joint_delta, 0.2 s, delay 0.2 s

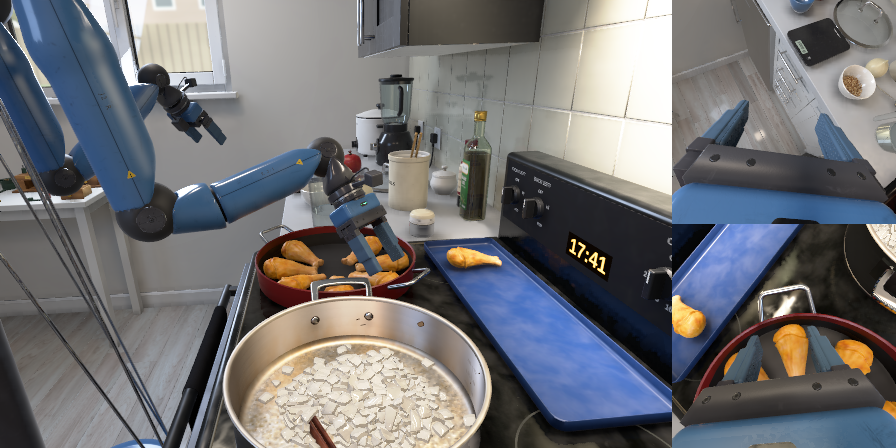R joints 21 4 102 -34 -89 -118, 438 -489 62, 3 -61 -79, -100 -3 -1, 64. L joints -5 4 132 -9 -94 -170, 536 213 219, 66 10 -75, 16 -99 0, 94. Torso joints 801. Base. Camera -132 -892 388, 69 63 -34, 67 -75 -3

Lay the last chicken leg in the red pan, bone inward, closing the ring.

R527555481589543323503 L500500501500500500500 B500500500
